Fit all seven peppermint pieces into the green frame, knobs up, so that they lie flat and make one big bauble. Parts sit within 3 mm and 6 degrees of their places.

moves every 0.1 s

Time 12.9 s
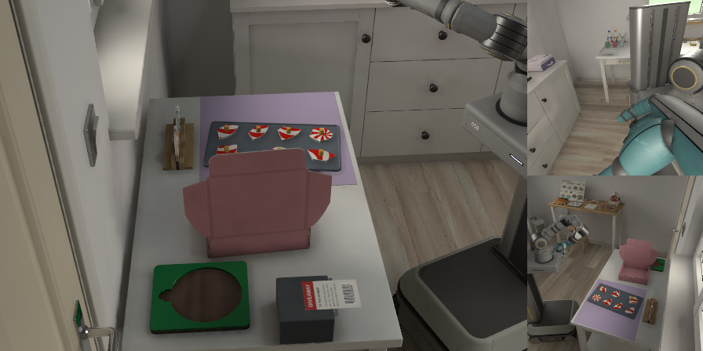C540 R592709671501567574599512488061t513489603i513589604m505537562e627688592

R498500499500495498500t500505501i500495501
R496500498500490496500t500511501i500490501
R493500496500484495500t500512501i500487501
R492501496500480495500t500513500i500487500
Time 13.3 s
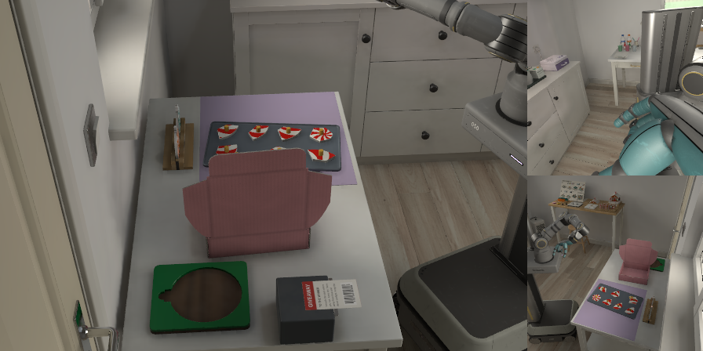C540 R590709670494567574600507501044t513501605i513577605m505537562e629687590

R491501495500478495500t500512500i500487500
R491502495501477495500t500512500i500488500
R490502495501477496500t500513500i500488500
R490502495501477497500t500511500i500495500
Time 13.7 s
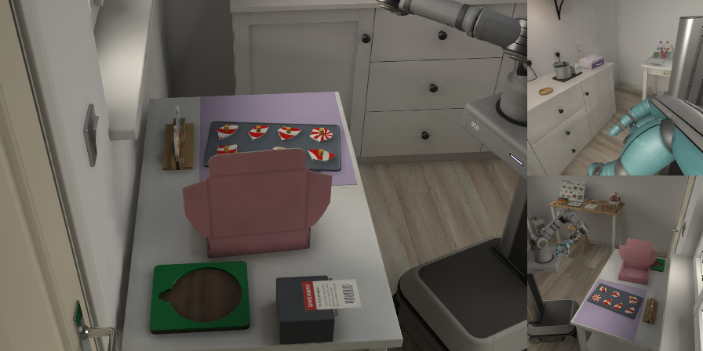C540 R586710668477568570596502529021t513515605i513562605m505537562e637686585

R491502495501478498500i500495500
R491503494501478499500t500501499i500495499
R491503494501477500500t501512497i502483496m500500498
R491503494500477500500t500501500i500499500m500500499
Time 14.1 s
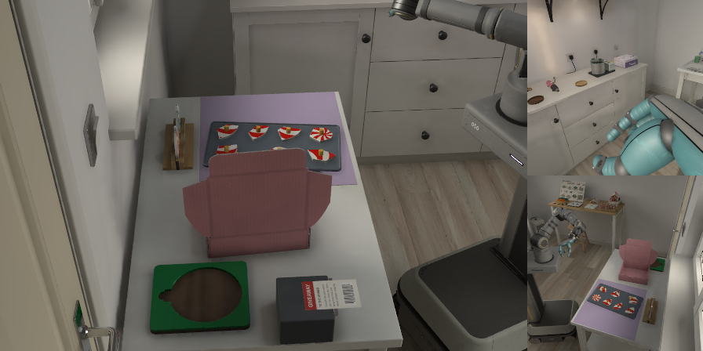C540 R583711666459567562584500555007t513524603i514551603m505537561e647684582

R491503494500477500500t501512497i501491497m500500499
R490504494500477500500t499496501i498507502m500500501
R490504494500477500500
R489505494500477500500i499507502
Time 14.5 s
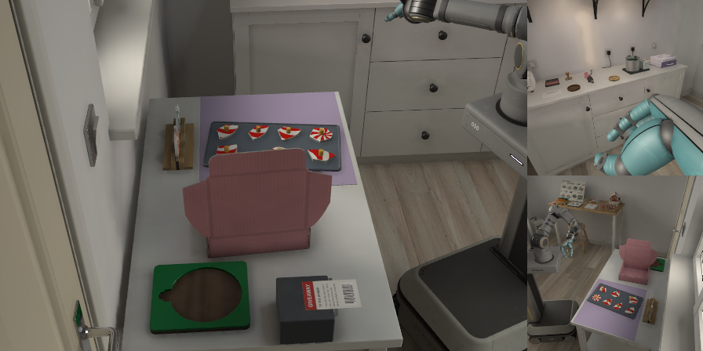C540 R579712663444567548565500576011t513523604i513556605m505537562e657681581

R489505494500478500500
R489505493500478501500
R489505493500477501500
R489506493500477500500
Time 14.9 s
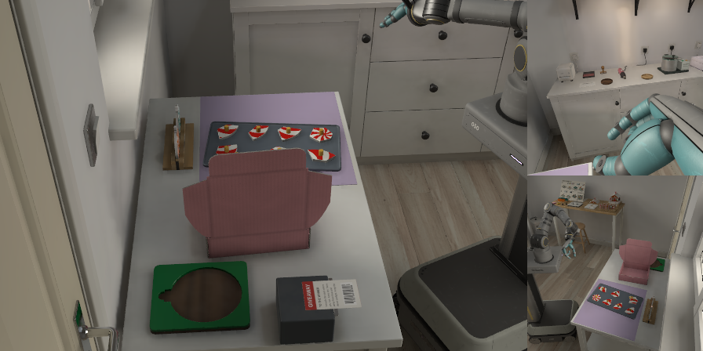C540 R575714660432567530541500591013t512521604i513558605m505537562e665678584

R489507493500477500500
R489507492500477500500
R488507491500477500500
R488508491500478500500
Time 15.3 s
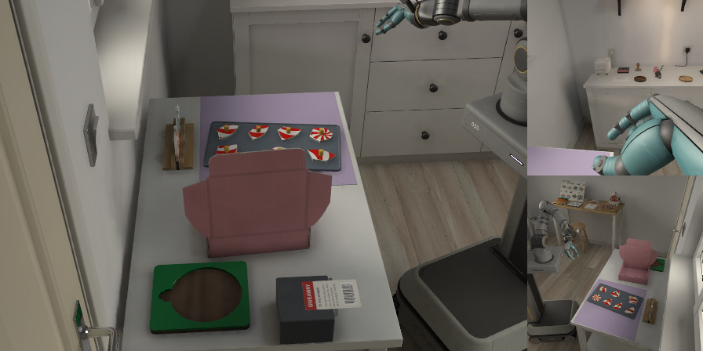C540 R571716656427567510513500599014t512521604i513558605m505537562e671673589

R487509491500478500500
R487509490500477501500
R487509489500477501500
R487510488500477500500
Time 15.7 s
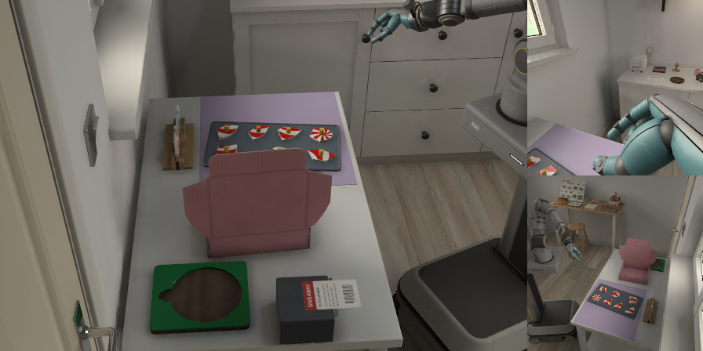C540 R566720652426567489485500599014t512521604i513558605m505537562e673667598

R486511487500477500500
R486513486499477500500
R485514485499477500500
R485514484500477500500
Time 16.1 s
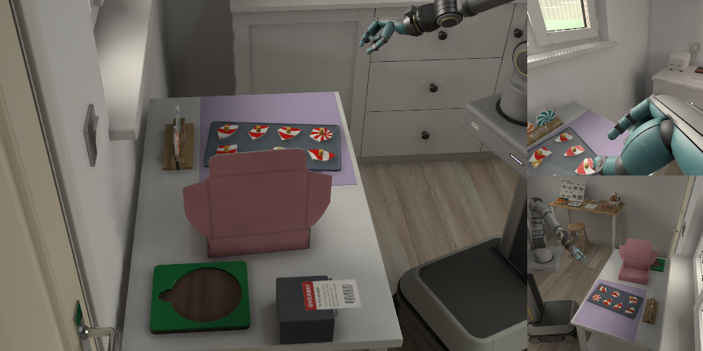C540 R561724646433567468458500591014t512521604i513558605m505537562e672660613

R484515483500477501500
R484517481500478501500
R483519480500478500500
R483520478500477500500
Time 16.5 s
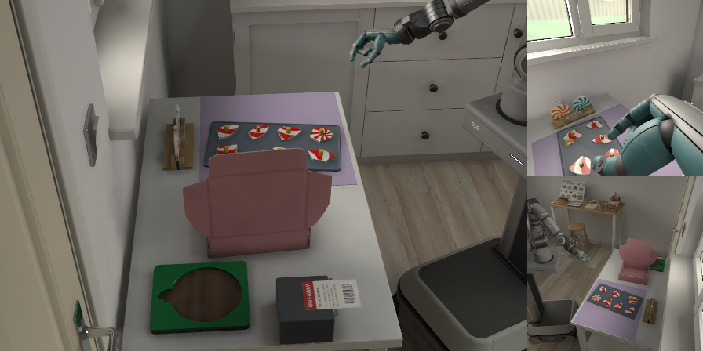C540 R556730638444567451434499575014t512521604i513558605m505537562e665657628

R484522477499477500500
R484523475499477500500
R483524474499477500500
R482524473500477500500e462510526
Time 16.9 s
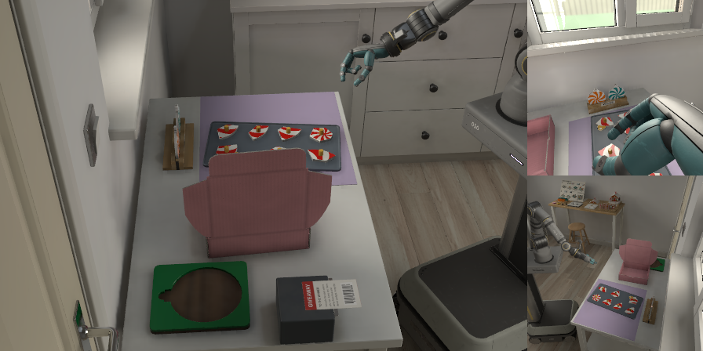C540 R551739629460566437415500553014t512521604i513558605m505537562e653658636

R482526472500477500500
R482526470499477501500
R482528468499477501500
R482530467499478501500
